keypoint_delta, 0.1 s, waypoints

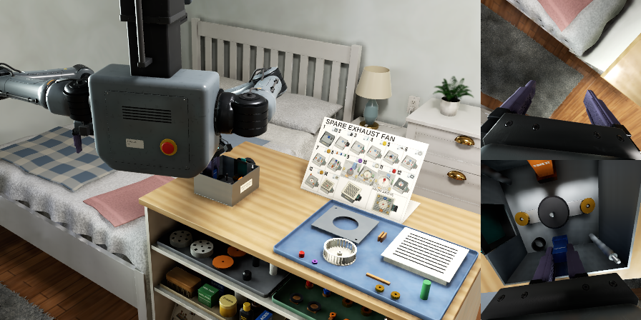R -94 940 1825, 0 100 1, -56 0 -83, 25. L -541 822 1752, 0 100 1, 98 0 -21, 94. Base. Camera 1004, 1 44 90, 100 -2 0

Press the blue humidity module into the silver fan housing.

R500498501505501507495500490 L500500500500500501500500500 B500500500
